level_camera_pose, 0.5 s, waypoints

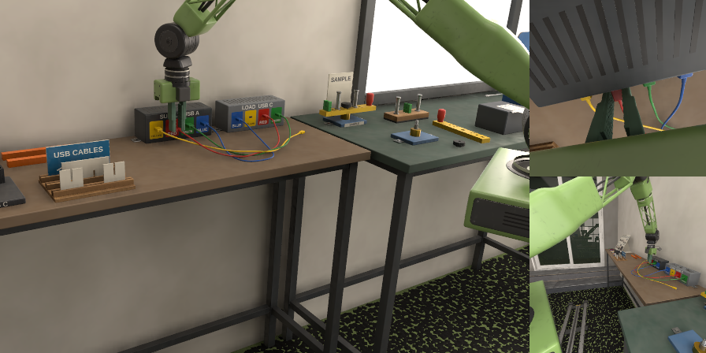R -209 458 1530, 0 100 0, 83 0 56, 15. Base. Camera 490, 2 35 94, 100 -5 0
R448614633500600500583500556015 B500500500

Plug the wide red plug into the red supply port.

R447614634500600500583500556000
